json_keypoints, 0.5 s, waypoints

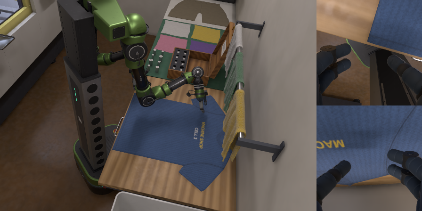R 484 -444 907, 26 -26 -93, 71 71 0, 49, tips 0 -34 146, 12 32 146, -12 32 147. L 220 -39 902, 0 0 -100, -58 -82 0, 49, tips 0 34 145, 12 -33 147, -12 -33 147. Base. Camera -538 -1204 2128, 45 54 -71, 81 -57 9
{"right": {"points": [452.4, -411.9, 1018.1, 459.5, -468.2, 906.8, 508.7, -419.1, 906.8], "thumb": [0.0, -34.1, 145.7], "index": [11.5, 32.4, 146.4], "middle": [-11.5, 32.5, 146.5]}, "left": {"points": [220.9, -39.4, 1021.6, 200.6, -67.3, 901.6, 240.4, -10.8, 901.6], "thumb": [0.0, 33.7, 145.5], "index": [11.5, -32.5, 147.1], "middle": [-11.5, -32.5, 147.1]}, "base": [0.0, 0.0, 0.000]}

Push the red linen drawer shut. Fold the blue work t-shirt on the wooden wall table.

{"right": {"points": [449.3, -410.9, 1017.7, 457.5, -467.4, 906.4, 507.5, -417.6, 907.2], "thumb": [0.0, -34.4, 145.7], "index": [11.5, 32.8, 147.1], "middle": [-11.5, 32.8, 147.3]}, "left": {"points": [219.1, -38.2, 1021.6, 198.9, -66.1, 901.5, 238.8, -9.6, 901.6], "thumb": [0.0, 34.0, 145.5], "index": [11.5, -32.0, 146.8], "middle": [-11.5, -32.0, 146.8]}, "base": [6.2, -2.6, 0.009]}
